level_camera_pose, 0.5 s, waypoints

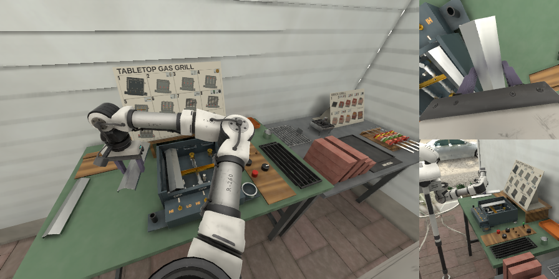R -289 416 347, -1 100 0, -99 -1 -13, 55. Base. Head -19 38. Camera 1442, 0 62 79, 100 0 0
R428604337499600500401499487055 B500500500 E500500

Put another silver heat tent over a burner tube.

R472602352501600500404500472046
